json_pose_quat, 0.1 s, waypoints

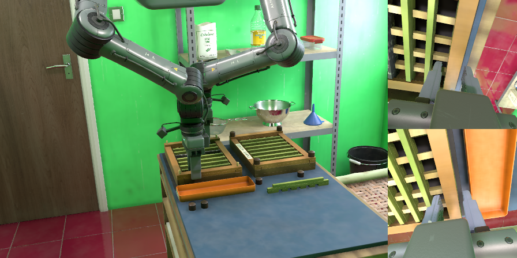R 267 -39 56, 0 0 -100, 100 0 0, 35. L 8 53 55, 0 0 -100, -100 1 0, 35. Base. Camera 1414 -254 594, -93 18 -33, 21 98 -5
{"right": {"position": [0.267, -0.039, 0.056], "rotation": [0.001, -0.709, -0.706, 0.001], "gripper": 0.035}, "left": {"position": [0.008, 0.053, 0.055], "rotation": [0.001, -0.704, 0.710, 0.001], "gripper": 0.035}, "base": [0.000, 0.000, 0.000]}

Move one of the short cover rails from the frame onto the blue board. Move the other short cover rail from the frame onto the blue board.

{"right": {"position": [0.268, -0.039, 0.056], "rotation": [-0.001, -0.712, -0.703, 0.000], "gripper": 0.000}, "left": {"position": [0.009, 0.053, 0.056], "rotation": [-0.002, -0.709, 0.705, 0.001], "gripper": 0.000}}
